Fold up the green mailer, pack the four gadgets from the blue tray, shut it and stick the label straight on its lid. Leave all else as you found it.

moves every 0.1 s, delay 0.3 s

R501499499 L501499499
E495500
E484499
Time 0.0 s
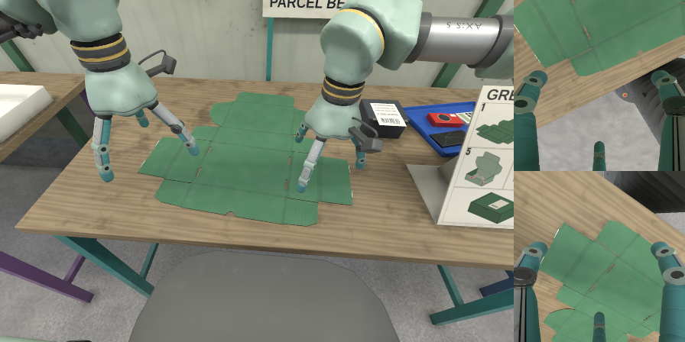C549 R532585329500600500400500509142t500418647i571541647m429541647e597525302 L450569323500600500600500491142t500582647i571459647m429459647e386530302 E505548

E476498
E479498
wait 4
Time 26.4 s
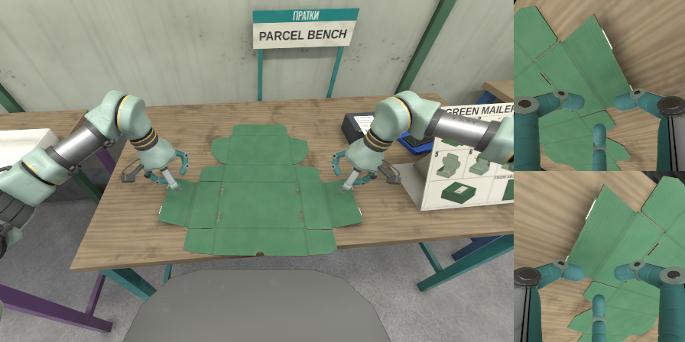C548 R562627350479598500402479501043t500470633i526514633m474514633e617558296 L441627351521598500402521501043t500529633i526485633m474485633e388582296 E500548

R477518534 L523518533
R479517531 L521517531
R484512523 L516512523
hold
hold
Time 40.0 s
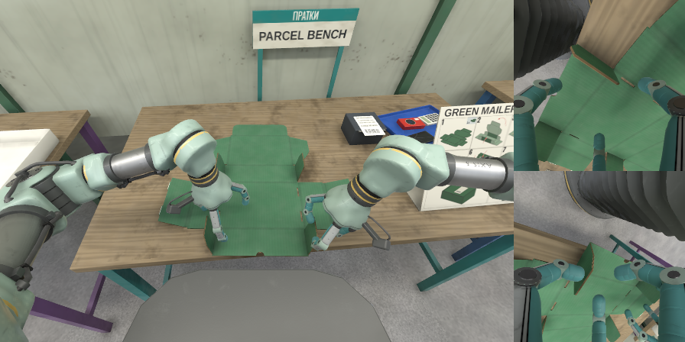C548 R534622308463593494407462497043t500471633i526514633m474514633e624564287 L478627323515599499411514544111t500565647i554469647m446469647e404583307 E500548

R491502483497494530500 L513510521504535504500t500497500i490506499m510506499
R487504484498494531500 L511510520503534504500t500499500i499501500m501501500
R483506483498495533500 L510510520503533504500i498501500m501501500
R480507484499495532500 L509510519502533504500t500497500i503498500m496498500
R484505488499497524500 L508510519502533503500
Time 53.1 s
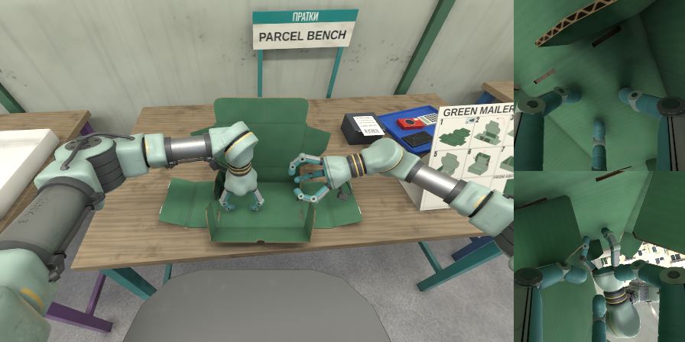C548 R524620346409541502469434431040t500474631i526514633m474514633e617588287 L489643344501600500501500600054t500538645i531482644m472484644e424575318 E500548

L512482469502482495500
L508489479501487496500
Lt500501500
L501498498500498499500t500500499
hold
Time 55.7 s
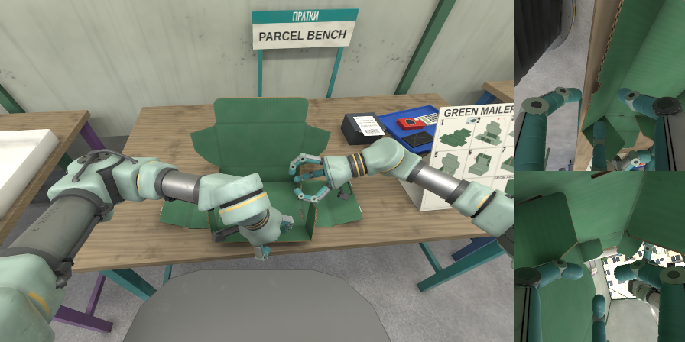C548 R524620345409542503468435431044t500468635i526514633m474514633e617587285 L507630311523595520429503570055t500536647i531482646m469483646e425583315 E500548

hold
hold
hold
L500496505500499500500
Rt500499500 L502493510499498500500
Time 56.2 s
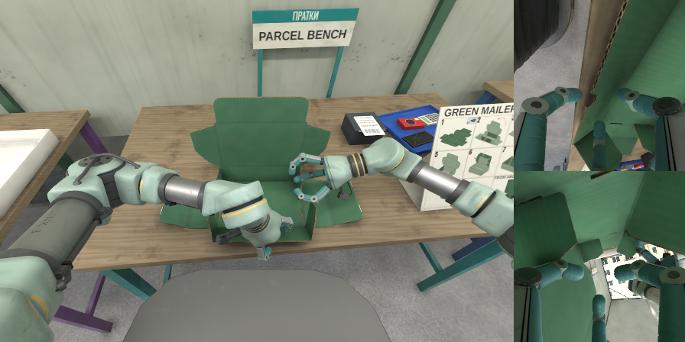C548 R524620345409542503468435431043t500470634i526514633m474514633e617587285 L508637313525595521426504568055t500536647i531482646m469483646e424584314 E500548

Rt500500499 L502488514498498501500
L502485514497499503500
L501483515497500504500
Rt500499501 L500483515497500504500
L500484516497500504500
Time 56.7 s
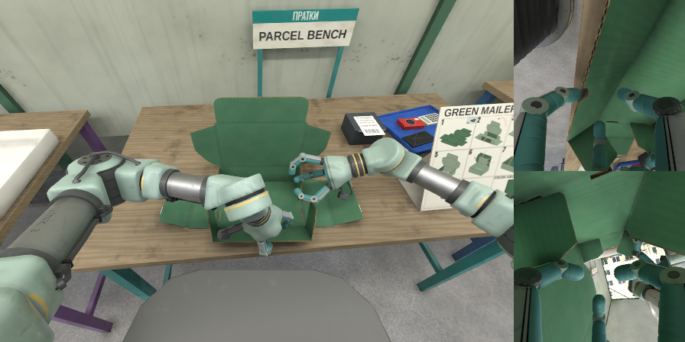C548 R524620345409542503468435431043t500470634i526514633m474514633e617587285 L508636316524595521426504567055t500536647i531482646m469483646e425583315 E500548

L500485518497500504500i498501500
L500486519497500503500
R499501499500499500500 L500488520i496502499
R499503499505497500500 L499490520499500501500i494502499
R498504500510494500500 L499492520
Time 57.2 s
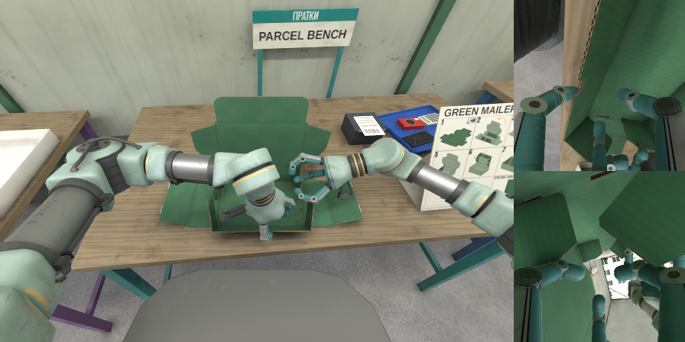C548 R524620345409542502468435431043t500471633i526514633m474514633e617587285 L508630322519597517425503566057t500536647i534481647m469483646e427577317 E500548

R498505500515491500500 L499494515i494502498
R497505500518490500500t500499500 L499496508
R497504499520490500500t500500499
R496504498520491500500 Li501500501
R497503498515493500500t500501499 Li502499501
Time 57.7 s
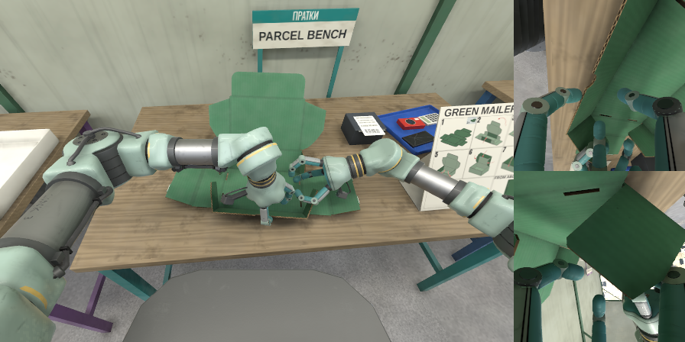C548 R524621345409542501473442423043t500470634i526514633m474514633e616588285 L508627330517597515425503566054t500536647i529483646m469483646e428573318 E500548

Li502499501
hold
Li501500500
Li501500500
hold
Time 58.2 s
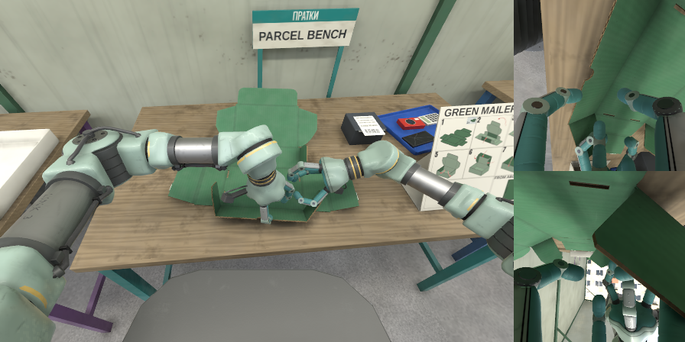C548 R523623344409541500481459411043t500470633i526514633m474514633e615590286 L508627330517597515425503566054t500536647i530482646m469483646e428572319 E500548

hold
hold
R499498498
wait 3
L497497493t500504500i504498500m496497500
L494494487t500513500i511493500m489493500
L485491485500501500500t500516500i515491500m486491500
L475489488500503500500
L464488493500504499500
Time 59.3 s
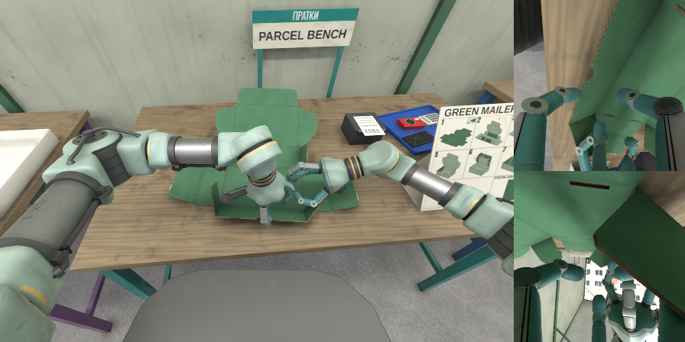C548 R523623344409541500481460410043t500470633i526514633m474514633e615590285 L508627330517597515425503566057t500537647i531482647m469482646e428572318 E500548

L457488496500506499500i502499500m497499500
L451489498500506498500
L448490500500507498500
L447492502499507498500
L446493504499508498500
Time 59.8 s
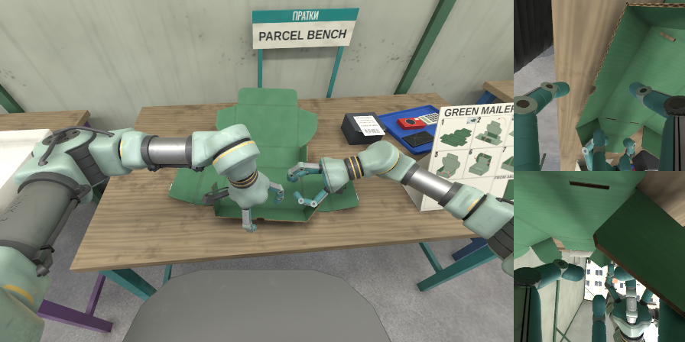C548 R523623344409541500481460410043t500470633i526514633m474514633e615590285 L497623326518597514428503569089t500552647i546473647m455474646e419571317 E500548

L447495506499508497500
L446496508499508496500
L443499510498508495500
L437500513498508494500
L431504515498509493500
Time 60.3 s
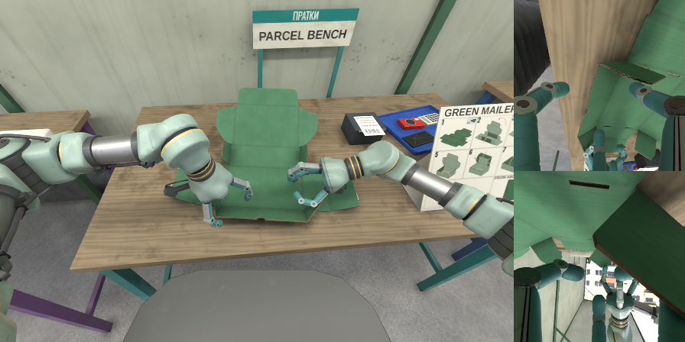C548 R523623344409541500481460410043t500470633i526514633m474514633e615590285 L480620328522597512435506575089t500553647i546473647m454474647e398568308 E500548

L427507518499509491500
L425513520499509489500
L426519522499508487500
L434524522499507486500
L445527521500505485500
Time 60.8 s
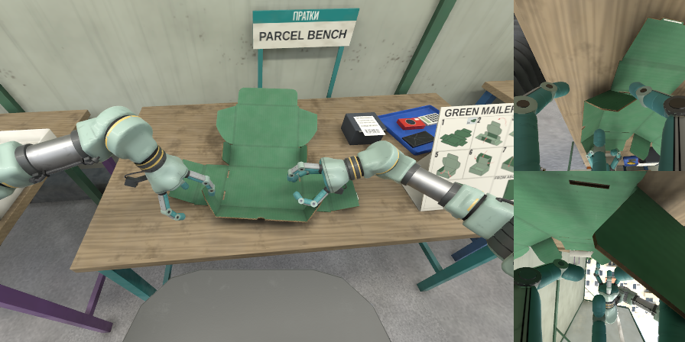C548 R523623344409541500481460410043t500470633i526514633m474514633e615590285 L454622333532594506446514583089t500552647i546473647m454474647e378568292 E500548

L459531519500503484500
L469533516500501484500
L481525511500500488500
L490515506
hold
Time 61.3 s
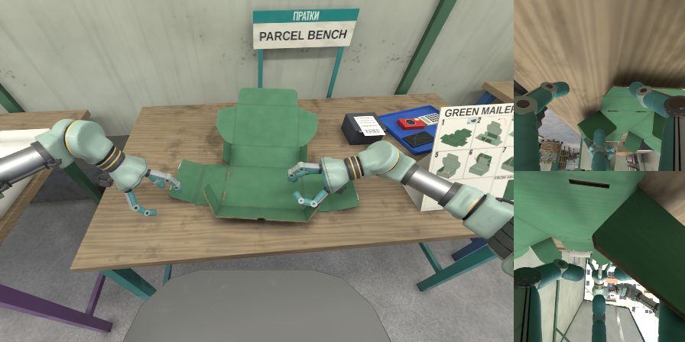C548 R523623344409541500481460410043t500470633i526514633m474514633e616590286 L432631342550586501456525586089t500553647i546473647m454474647e370571279 E500548

hold
hold
hold
hold
hold
L502498499
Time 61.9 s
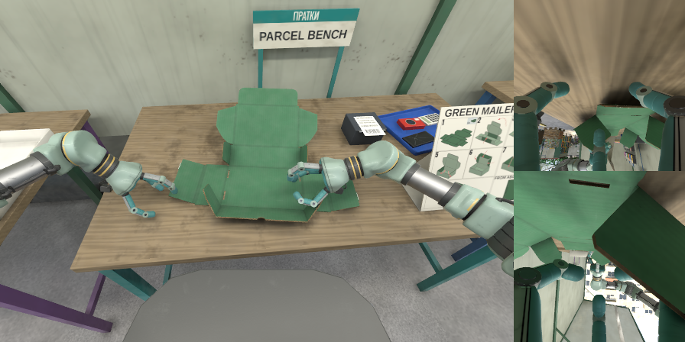C548 R523623344409541500481460410043t500470633i526514633m474514633e616590286 L428637344557582501458529586089t500553647i546473647m454474647e370575278 E500548

hold
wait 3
R503496500493502496500 L506490499492493504500t500491500i493504500m507504500
R505493502487504491500 L513481500484487508500t500488500i490506500m511506500
R509490503480507486500 L523473501478481512500t500488500i490506500m510506500
R512489504476509483500 L530471501475478514500
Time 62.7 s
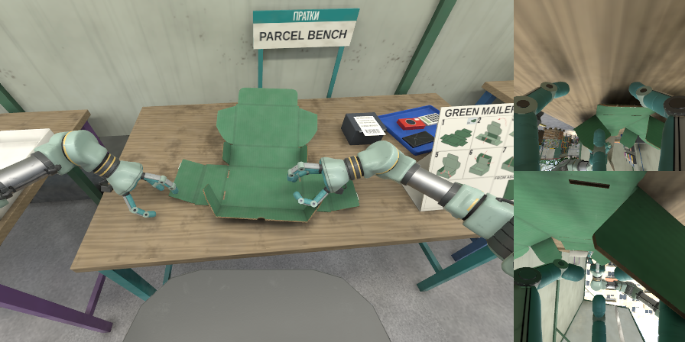C548 R523623344409541500481460410043t500470633i526514633m474514633e616590286 L429637344557582501458528586089t500553647i546473647m454474647e370575278 E500548

R516490504473511481500 L538471501475477515500t500493499i491505499m508505499
R518490504471512479500 L543472501475476516500t500497500i497502500m503501500
R521491504471514478500 L550474502475474517500t500495499i493504499m507504499
R522492503470516476500 L554476503474473518500t500487497i484509495m516509495e550483550
R523494502471517475500 L556482505475472518500t500497499i496502499m503502499e556483550
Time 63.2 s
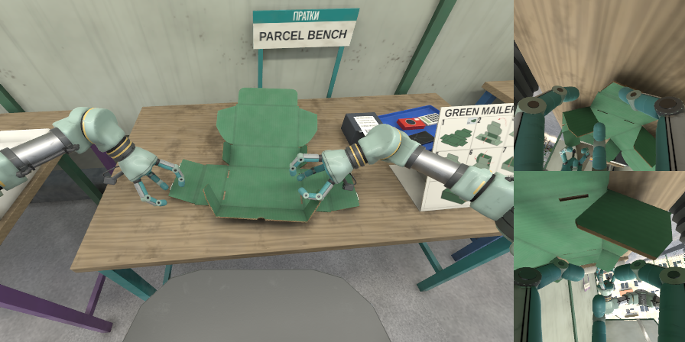C548 R526621345417555496467444424043t500470633i526514633m474514633e616581290 L436629344547588491436541566061t500538646i534480647m466481646e375570288 E500548

R523495500473517475500 L553488506476472519500t500504501i505497501m496497501e560485547
R521498499475518475500 L545501509478473519500m492495503e560492540
R520499498477518476500 L534511510480475518500e557501532
R517502497479518476500 L521512508486481513500i502499501
R515505496481517476500 L510509504492489508500
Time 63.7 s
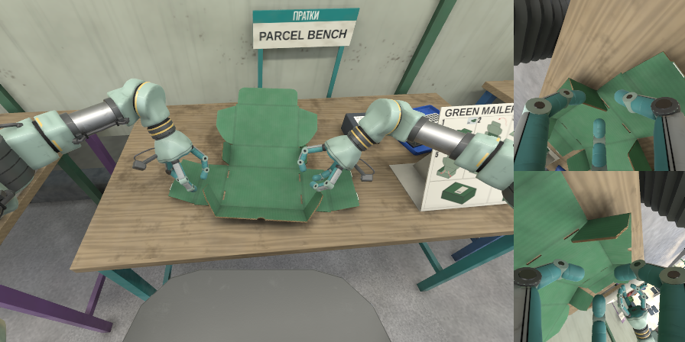C548 R536619346437576484433436462043t500470633i526514633m474514633e614568297 L457621346531591473409537520049t500533646i527484645m472484645e393564305 E500548

R512509494482517476500
R509513491483517477500 L500500499
R505517489485516478500
R501520488487515481500
R499516490491510486500
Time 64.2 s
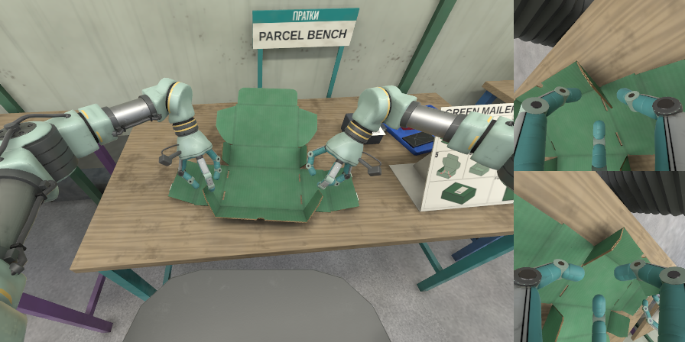C548 R542621345456586475412453493043t500470633i526514633m474514633e609561302 L464625348524590464403524497055t500535646i531482647m470482647e407564313 E500548

R499510493495506492500
hold
hold
hold
hold
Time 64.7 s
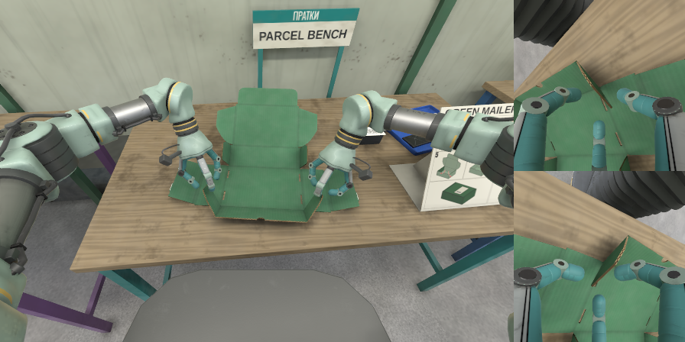C548 R544628342471590467404475515043t500470633i526514633m474514633e604560306 L464625348524590464403524497055t500535646i531482647m470482647e407564313 E500548

hold
hold
L499499498
hold
L499499498
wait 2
R494504495 L505506494
R488509492 L511511490
R481511491500499498500 L517512489500501503500
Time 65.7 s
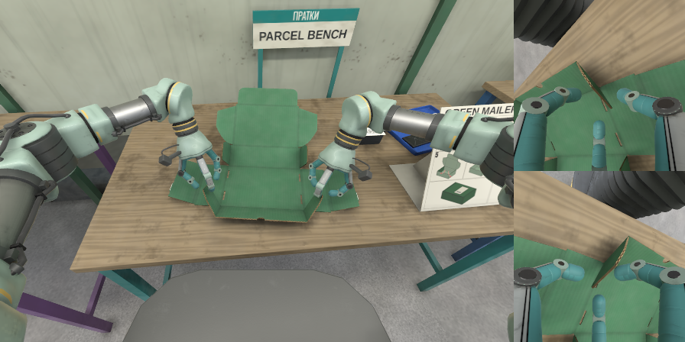C548 R544628341472590467404476516043t500470633i526514633m474514633e604560306 L464625348524590464403524497055t500535646i531482647m470482647e407564313 E500548

R479509493500499496500 L521507493501502505500
R477502499500498495500 L525500497
R476497503 L527494501
R474492506500499497500 L529492501
R473491505500500499500 L530492500500500499500
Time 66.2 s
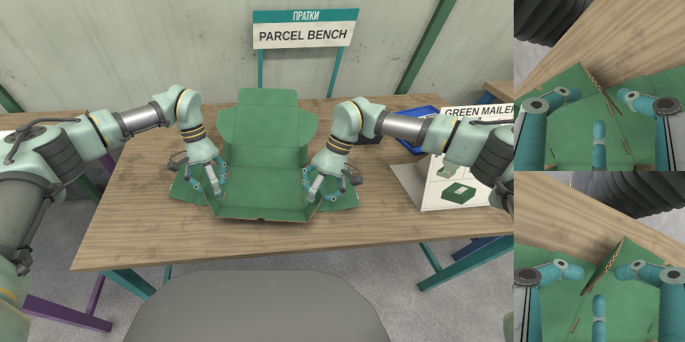C548 R539632339474591467404478515043t500470633i526514633m474514633e601562307 L469628346521591464402522498055t500535646i531482647m470482647e409567314 E500548

R472492503501501501500 L530494496502499496500
R471494500502502505500 L530496493503497491500
R472497497504503508500 L528500488505496487500
R472500494506504511500 L527504485505495485500
R473503491506504512500 L524508483505495484500
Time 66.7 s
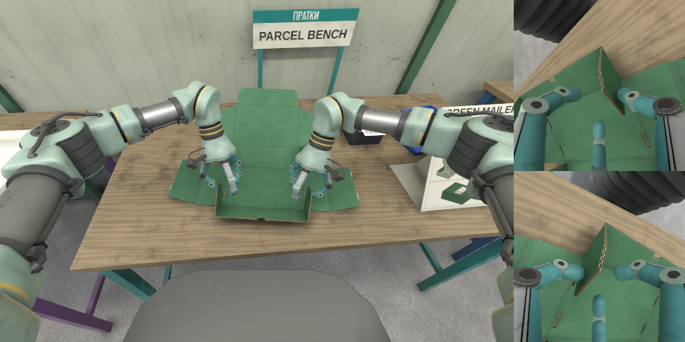C548 R529630341476591467403480514043t500470633i526514633m474514633e593561312 L480626346521591465402522498055t500535646i531482647m470482647e417566317 E500548

R474506489507504513500 L522512482505495483500
R476509488507504514500 L518516482506496485500
R478512487507504514500 L515518482505496487500
R481515486506504512500 L510514486504498492500t500500501
R484517486506503510500 L504506493502499497500
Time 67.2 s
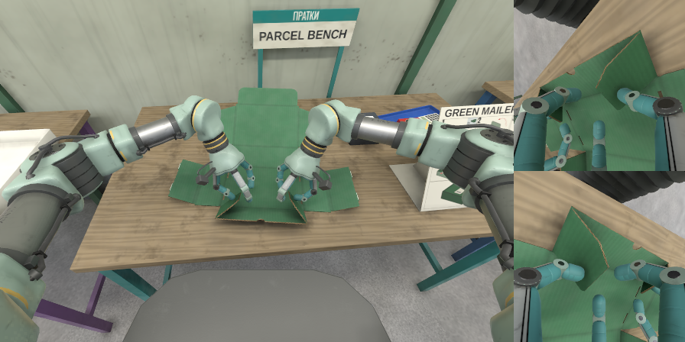C548 R518631340463589475407466517043t500470633i526514633m474514633e594566311 L490629341540587472409540495055t500536646i531482647m470482647e413576313 E500548

R490513490 L494491506498501505500
R495506495 L483477518495504513500
R505492504498499497500 L471471527492506520500
R514481512495498491500 L462472529491507524500
R524475517492496486500 L457472529492506521500
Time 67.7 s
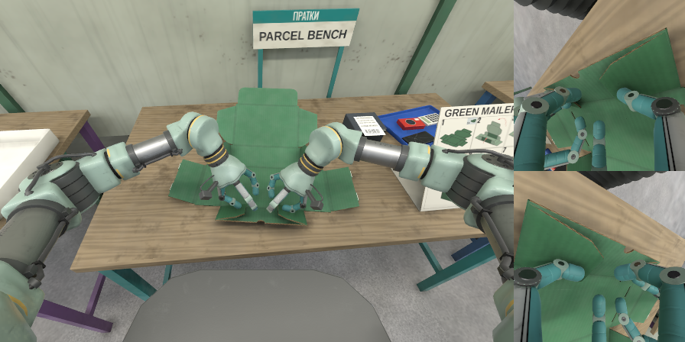C548 R512636336450585483414453517043t500471633i526514633m474514633e599576306 L493633338547585476412547494055t500535647i531482647m470482647e409583309 E500548

R530475517491495483500 L457472527495504515500t500500499
R536479516490494481500 L468477519497503509500
R538482514491494482500 L481485510
R538481514493495486500 L492493503500501502500
R535479514
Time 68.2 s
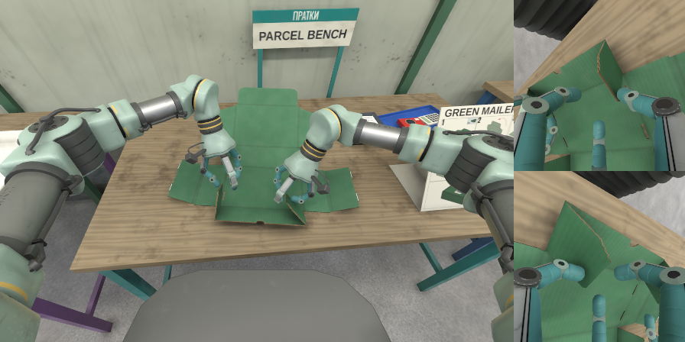C548 R519631340462589475408465517043t500471633i526514633m474514633e595569309 L478622349521591464402522498055t500536647i531482647m470482647e418564317 E500548

R526481511
L500499498
hold
hold
hold
